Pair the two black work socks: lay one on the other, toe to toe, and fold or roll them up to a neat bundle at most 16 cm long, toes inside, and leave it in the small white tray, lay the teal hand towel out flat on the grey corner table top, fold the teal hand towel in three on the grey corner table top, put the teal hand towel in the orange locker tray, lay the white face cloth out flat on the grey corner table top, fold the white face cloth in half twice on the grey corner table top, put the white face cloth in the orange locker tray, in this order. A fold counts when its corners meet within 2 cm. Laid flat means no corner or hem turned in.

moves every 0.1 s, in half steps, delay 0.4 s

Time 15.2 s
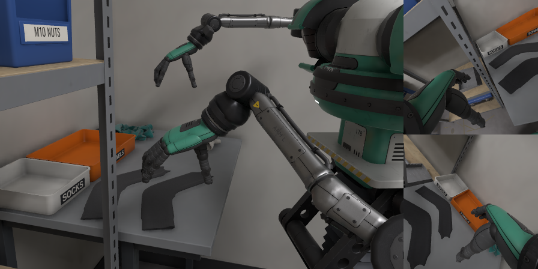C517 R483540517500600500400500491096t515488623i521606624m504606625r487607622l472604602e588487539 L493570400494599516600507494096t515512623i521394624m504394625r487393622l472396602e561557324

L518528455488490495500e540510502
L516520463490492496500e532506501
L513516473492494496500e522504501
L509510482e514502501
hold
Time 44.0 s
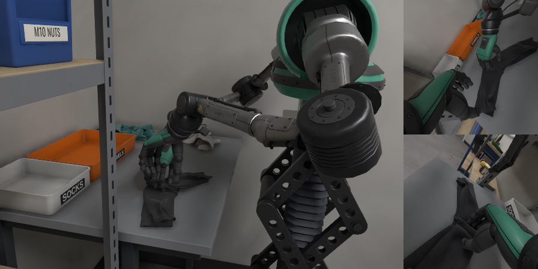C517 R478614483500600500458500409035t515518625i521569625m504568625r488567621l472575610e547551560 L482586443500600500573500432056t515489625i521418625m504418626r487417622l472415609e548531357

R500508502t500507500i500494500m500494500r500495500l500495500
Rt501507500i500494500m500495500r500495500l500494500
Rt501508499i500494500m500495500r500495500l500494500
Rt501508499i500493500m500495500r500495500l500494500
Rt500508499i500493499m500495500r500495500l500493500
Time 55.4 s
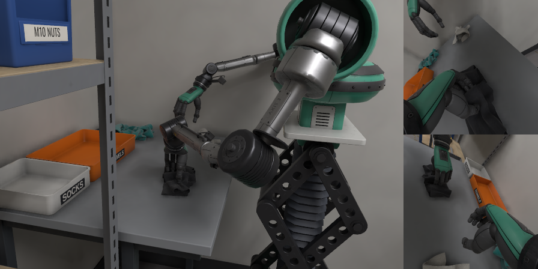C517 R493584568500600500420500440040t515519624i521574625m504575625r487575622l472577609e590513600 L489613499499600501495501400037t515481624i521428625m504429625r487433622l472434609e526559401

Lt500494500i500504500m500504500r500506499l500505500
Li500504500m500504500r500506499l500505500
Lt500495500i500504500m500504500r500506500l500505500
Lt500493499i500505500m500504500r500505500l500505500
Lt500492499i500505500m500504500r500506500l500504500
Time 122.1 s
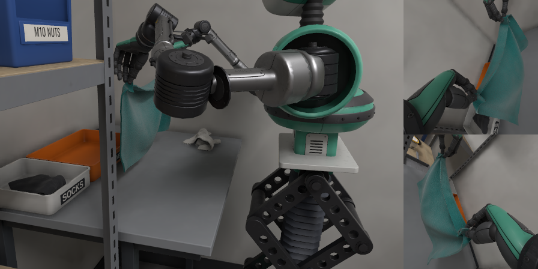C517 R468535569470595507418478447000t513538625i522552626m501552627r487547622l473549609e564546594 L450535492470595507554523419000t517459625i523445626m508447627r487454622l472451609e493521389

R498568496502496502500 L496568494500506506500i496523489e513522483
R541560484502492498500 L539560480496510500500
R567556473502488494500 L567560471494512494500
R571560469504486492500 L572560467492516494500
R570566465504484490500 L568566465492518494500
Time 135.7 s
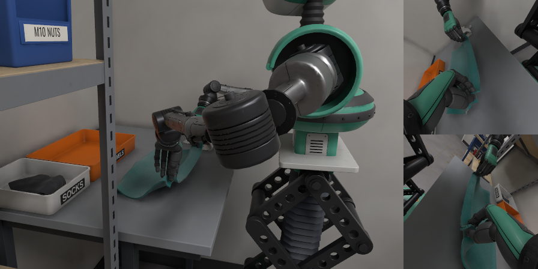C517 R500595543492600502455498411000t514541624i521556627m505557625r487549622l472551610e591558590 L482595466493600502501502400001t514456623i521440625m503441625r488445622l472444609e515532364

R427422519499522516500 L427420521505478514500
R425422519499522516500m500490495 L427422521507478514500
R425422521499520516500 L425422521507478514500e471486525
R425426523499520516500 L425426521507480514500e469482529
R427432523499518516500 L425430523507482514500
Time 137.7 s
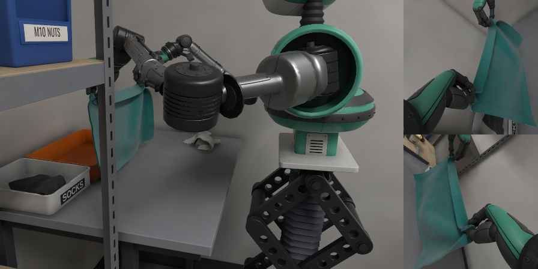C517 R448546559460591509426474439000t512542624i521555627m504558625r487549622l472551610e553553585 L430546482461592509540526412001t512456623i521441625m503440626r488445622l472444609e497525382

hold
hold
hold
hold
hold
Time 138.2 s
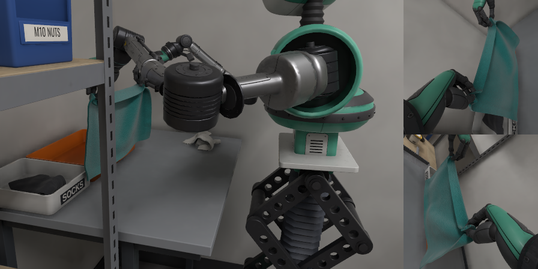C517 R448546559460591509426474439000t512542624i521555627m504558625r487549622l472551610e553553585 L430546482461591509539526412001t512456623i521441625m503440626r488445622l472444609e497525382

hold
hold
hold
hold
hold
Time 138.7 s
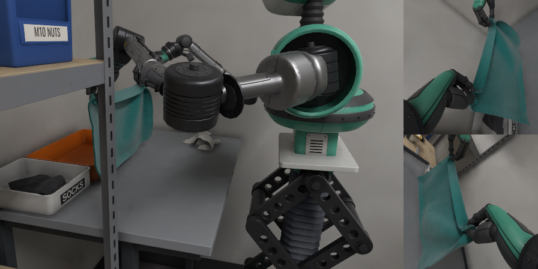C517 R448546559460591509426474439000t512542624i521555627m504558625r487549622l472551610e553553585 L430547482461592509539526412001t512456623i521441625m503439626r488445622l472444609e497525382

hold
hold
hold
hold
hold
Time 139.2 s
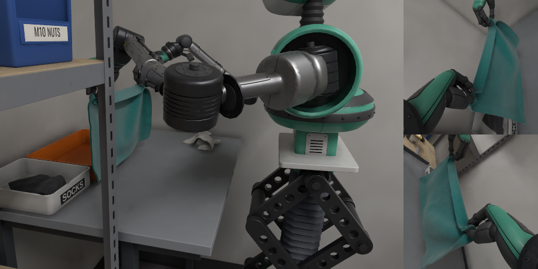C517 R448546559460591509426474439000t512542624i521555627m504558625r487549622l472551610e553553585 L430547482461592509539526412001t512456623i521441625m503439626r488445622l472444609e497525382

hold
hold
hold
hold
hold
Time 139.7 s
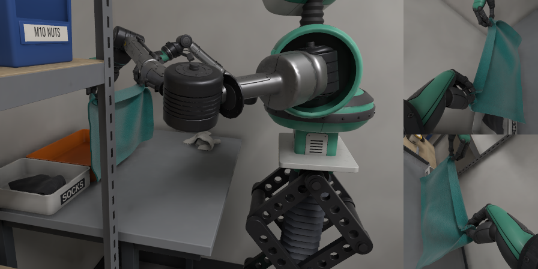C517 R448546559460591509426474439000t512542624i521555627m504558625r487549622l472551610e553553585 L430547482461592509539526412001t512456623i521441625m503439626r488445622l472444609e497525382

hold
hold
hold
hold
hold
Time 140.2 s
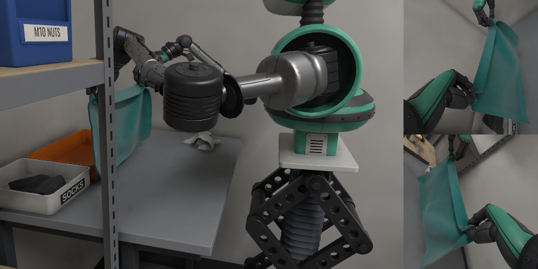C517 R448546559460591509426474439000t512542624i521555627m504558625r487549622l472551610e553553585 L430547482461592509539526412001t512456623i521441625m503439626r488445622l472444609e497525382

hold
hold
hold
hold
hold
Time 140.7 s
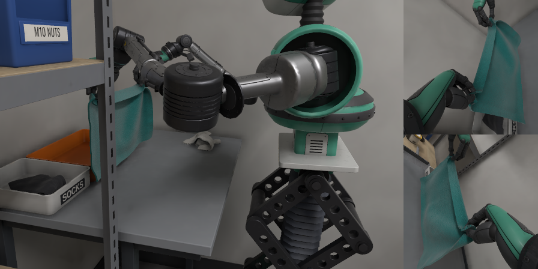C517 R448546559460591509426474439000t512542624i521555627m504558625r487549622l472551610e553553585 L430547482461592509539526412001t512456623i521441625m503439626r488445622l472444609e497525382

hold
hold
hold
hold
hold
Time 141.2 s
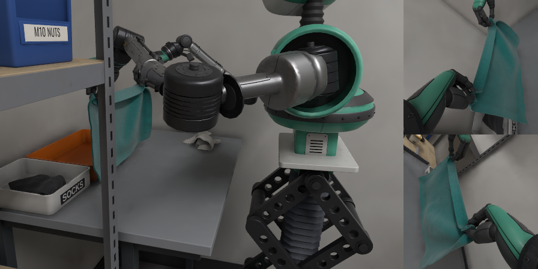C517 R448546559460591509426474439000t512542624i521555627m504558625r487549622l472551610e553553585 L430547482461592509539526412001t512456623i521441625m503439626r488445622l472444609e497525382

hold
hold
hold
hold
hold
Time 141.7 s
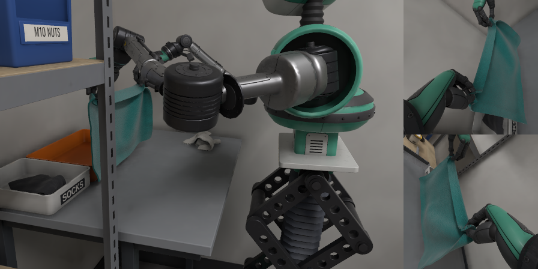C517 R448546559460591509426474439000t512542624i521555627m504558625r487549622l472551610e553553585 L430547482461592509539526412001t512456623i521441625m503439626r488445622l472444609e497525382

hold
hold
hold
hold
R492518504 L490518502
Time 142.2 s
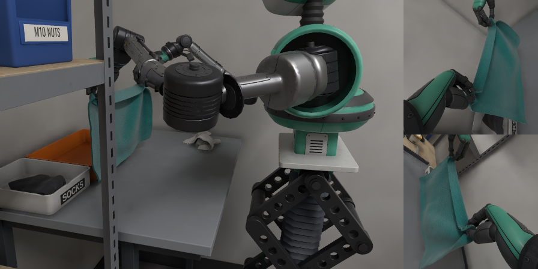C517 R448546559460591509426474439000t512542624i521555627m504558625r487549622l472551610e553553585 L430547482461592509539526412001t512456623i521441625m503439626r488445622l472444609e497525382

R486536503 L484536503
R502550498500498496500 L500550498498502498500
R528552491502494494500 L528550491496506498500
R561554485502490492500 L559554483494510496500e526506465
R581552480502486492500e565520515 L579554478492514494500e532502457
R589554478502482490500 L589556476492518492500e534502458
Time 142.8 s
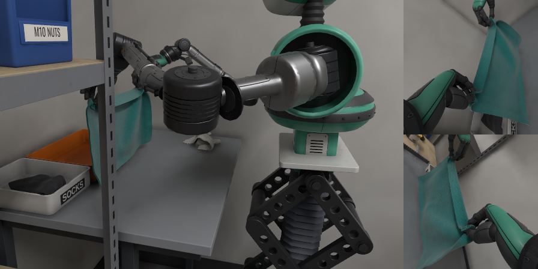C517 R447551559460591509426474438000t512542624i521555627m504558625r487549622l472551610e553554584 L429551482461592509539526412001t512456623i521441625m503439626r488445622l472444609e497527383

R587560476505482488500 L587560476490520490500
R585562476505480486500 L585562476490520490500
R585564476505480484500 L585564476490520490500
R583562478503480486500 L583564476490520490500
R581562478503480488500 L579562478492518490500
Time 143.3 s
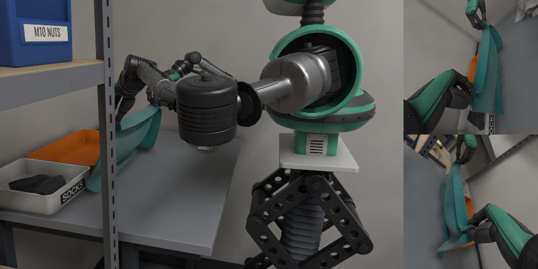C517 R466567554467594507432482429000t513542624i521555627m504558625r487549622l472551610e570559588 L448567477467594508529518406001t513456623i521441625m503440626r488445622l472444609e505529373

R577562478502482490500 L575562477492518492500
R571562479502482492500 L571562479492518494500
R569562481502482492500 L569562479494518494500
R569562481502482492500 L569562479494518494500
R571562479502482490500 L569562479494518494500
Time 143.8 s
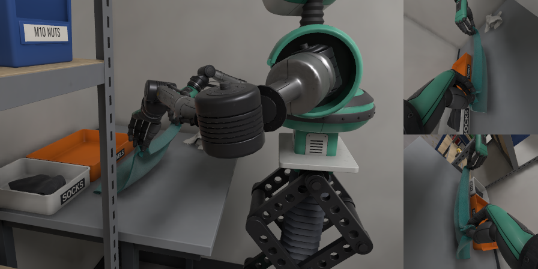C517 R485582549475597506443490418000t513542624i521555627m504558625r487549622l472551610e584558590 L467582471475597506515510402001t513456623i521441625m503440626r488446622l472444609e511530367

R569560479502484490500e542494494 L569562481494518494500
R565556483502486490500 L563558483494516492500
R559552485501488488500 L559552485495512488500
R551546486499490484500 L551546486495508484500
R545538488497492482500 L545538488495506484500
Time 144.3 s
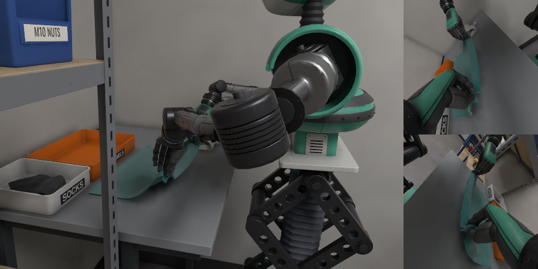C517 R505599542481598504457496410000t513542624i521556627m504558625r487549622l472551610e600554590 L486599465481598504498504400001t514456623i521440625m503440625r488446622l472444609e519532361

R526522493497496488500 L526522493497504488500
hold
R502502500 L500500500
R500500500
hold
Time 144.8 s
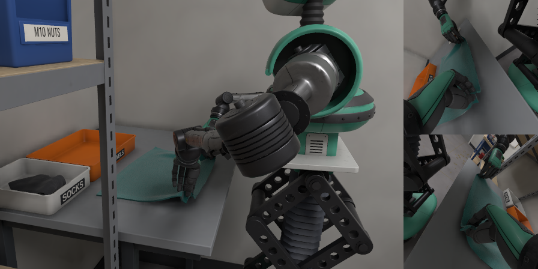C517 R517609539492600502464499407000t513542624i521556627m504558625r487549622l472551610e604553590 L499610462492600502491501400001t514456623i521440625m503440625r488446622l472444609e521534361

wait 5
R500500500500498498500t506531483i498479490m500492496r500502500l500502500 L498500498500502500500t505472485i499516494m501509496r500498500l500498500
R500502502t504511494i500496497m500502499r500508500l499510501 L498502496500502498500t503492495i499504498m501499499r499491500l499491501
R502502504498498498500t502485500i499514500m500513500r500520501l498520501 L498504494500502498500t501517501i499490500m501488500r500484500l500484501
R502502506498498498500t501475501i498518499m500514500r500521500l500520500 L500504494498502496500t501526501i500485500m500486500r500482500l501483500
R502502506498496498500t502473501i498519499m500514500r500514499 L500504494498504496500t501527502i500485501m500487501l501489499
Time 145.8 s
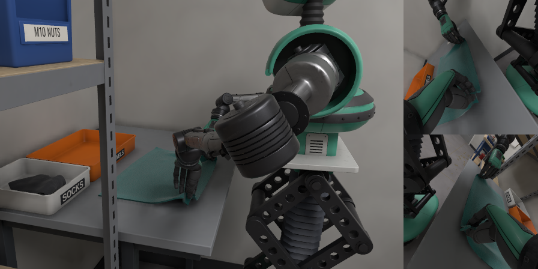C517 R517610539493600501464499407000t513542624i521556627m504558625r487549622l472551610e604553589 L499610462493600501491501400000t514456623i521440625m503440625r488446622l472444609e521534361

R502502506498496498500t500486500i499510499m500507500r500509499l502507499 L498502494t500513500i500493500m500494500l500494499
R502502506498498498500t500497500i500503500l501504499 L498504494500502498500
R502502504498498496500 L500504494500502498500
R502502504498496496500i500499500 L500504494498504496500m500501500
R500502504 L498504494
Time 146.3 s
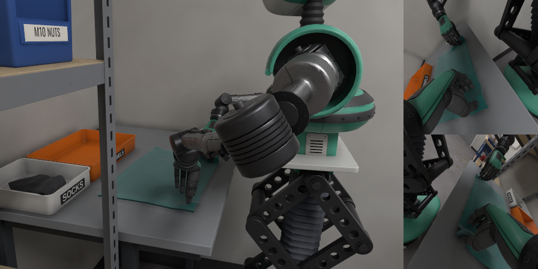C517 R517610540495600500466498406037t515521624i521573625m504573625r487571622l472574610e604554590 L499611460496600501489500401037t515479624i521426625m504426625r488426622l472425610e520534361

R500502506498498498500 L498504496500502498500e494492502
R502502504498498498500 L500504496500502498500e496494502
R504502506498496498500 L498502494500504498500
R504504506498496498500 L498504492498504496500
R505506514 L497506484
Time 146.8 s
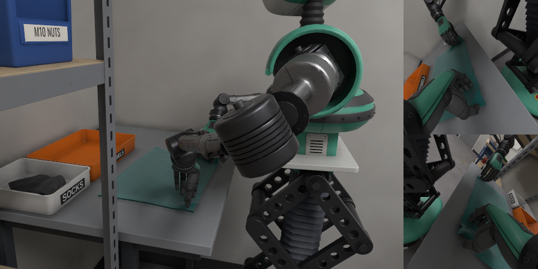C517 R518611541497600498469498405043t515518624i521576625m504576625r487576621l473577609e602554590 L498612459498600500486500401042t515482624i521425625m504425625r487424622l472422609e520534361

R507506522 L497508478
R510504537 L497506470
R514502545 L495502468
R516500551 L494500466
R516500551 L492500466
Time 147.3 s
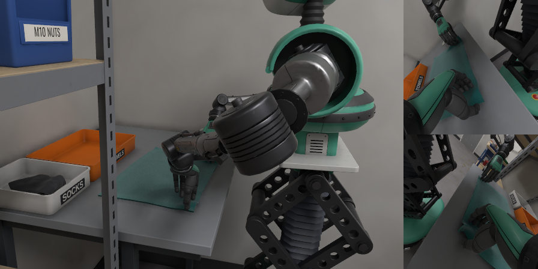C517 R518612543499600497471497404043t515518624i521575625m504576625r487576621l473578609e602554590 L498613457500600500484500401042t515482624i521425625m504425625r487424622l472422609e520533361

R514500551 L492498466
R512492549 L493492470
R502462536 L491468476
R489432522500502498500 L491444488
R468420501500508498500 L490432506500496500500
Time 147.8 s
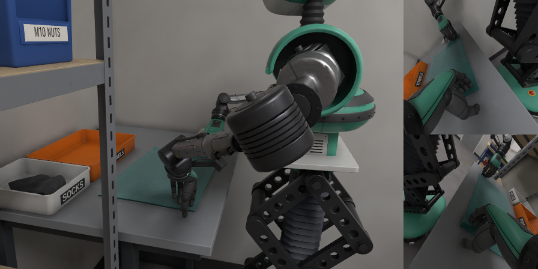C517 R522612554499600497471496404043t515518624i521576625m504576625r487576621l473578609e607549591 L497614449500600500484500401042t515482624i521425625m504425625r487424622l472422609e525530358

R449426484502516500500 L491436524500492500500
R430444465502524500500 L494446548500486500500
R414458450502532500500 L497456566500480500500
R407466442502538498500e424518508 L499460576500478500500
R405468438502540500500e420554488 L498460578500476500500
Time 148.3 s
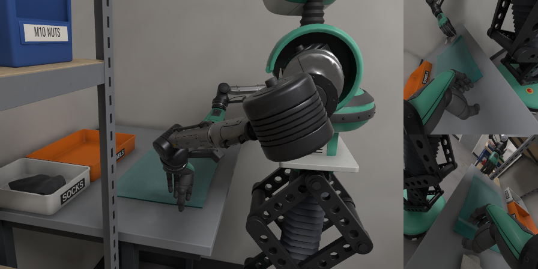C517 R519600561499600497467497406043t515518624i521576625m504576625r487576621l473578609e605545594 L494603445500600500486500401042t515482624i521425625m504425625r488424622l472422609e529525355

R403468433500540500500e413570474 L498460580502476500500
R407468438500538500500e409564468 L501460576502478500500
R436476457500526502500 L500474550502484500500
R473490479502512502500 L501490522
R496498494
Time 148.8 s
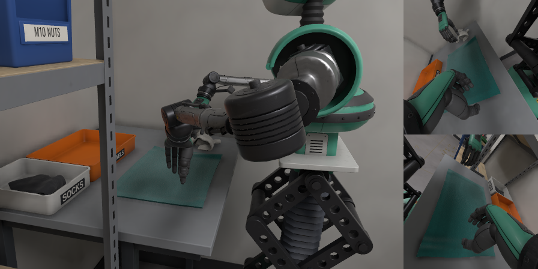C517 R498590548501600500441500419043t515518624i521576625m504576625r487576621l473578609e586551594 L493592462500600499503499400042t515482624i521425625m504425625r488424622l472422609e519529361

hold
hold
hold
hold
hold
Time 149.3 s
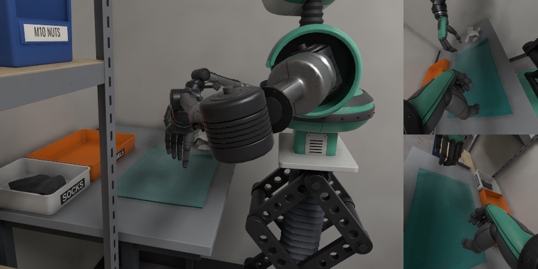C517 R487586542501600501429501429043t515518624i521576625m504576625r487576621l473578609e577556591 L493588471500600500512500401042t515482624i521425625m504425625r488424622l472422609e514531365

L500500498
hold
hold
L500500500
R489504487498496500500t500498500i500502500m500501500r500502500l500502500 L504504506500504500500t500501500i500498500m500498500r500498500l500498500e492496506
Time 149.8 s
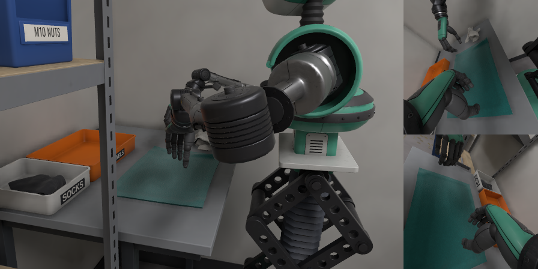C517 R487586541500600500429500429043t515518624i521576625m504576625r487576621l473578609e577556591 L494588471500600500512500401042t515482624i521425625m504425625r488424622l472422609e514531365

R462512462498486500500 L513510517500508500500
R441518439500478500500 L521516527500512500500m500498500
R431522429502474500500 L523520531500514500500t500501501
R431522429500474500500 L523520531500514500500
R431520429500474502500 L525520531500514500500
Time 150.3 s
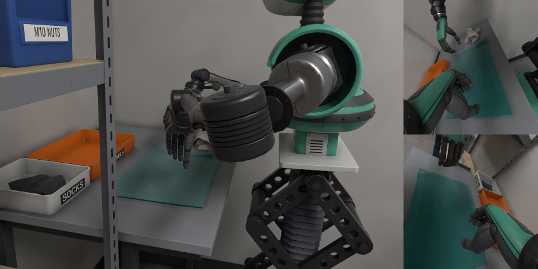C517 R486587540500600500431500428044t515517624i521577625m504576625r487577621l473579609e577557591 L494588471500600500510500401044t515483624i521424625m504424625r487423622l472421609e514531365

R433520431500474502500 L527518531500514500500
R433520431500474502500 L527518531500514500500
R433522431500474500500 L525518529500512500500
R433522429500474502500 L523520529500512500500
R447518441500480502500 L519516525500512500500
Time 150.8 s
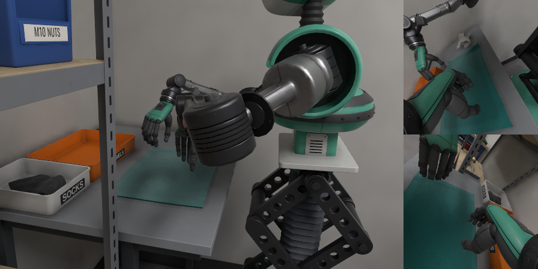C517 R468592523501600500448500414046t515516624i521577625m504577625r487578621l473579609e554564578 L500593479500600500498500400046t515484625i521423625m504423625r487423622l472421609e508535371

R471508469500490502500 L511508515
hold
hold
hold
R500500500
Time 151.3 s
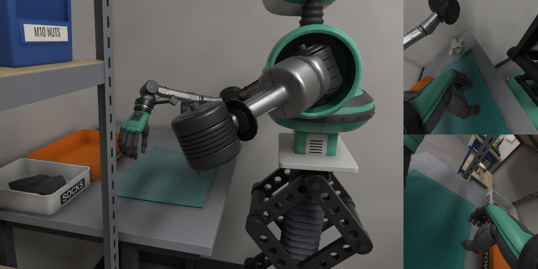C517 R452597507501600500467501405046t515516624i521577625m504577625r487578621l473579609e533561559 L506598486500600499487500401046t515484625i521423625m504423625r487423622l472421609e503541379

hold
R498502500
hold
hold
hold
